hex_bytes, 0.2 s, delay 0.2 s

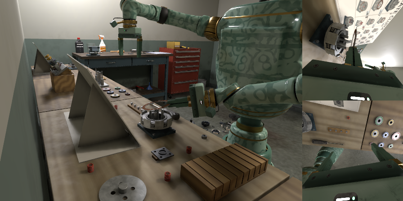R -102 81 976, -1 100 0, -78 -1 63, 110. L 78 228 671, -95 22 22, -22 -98 5, 2. Base. Camera 342, 1 31 95, 100 -2 0

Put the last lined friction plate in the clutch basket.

800800800800800800000800800800800800800FFF800800800
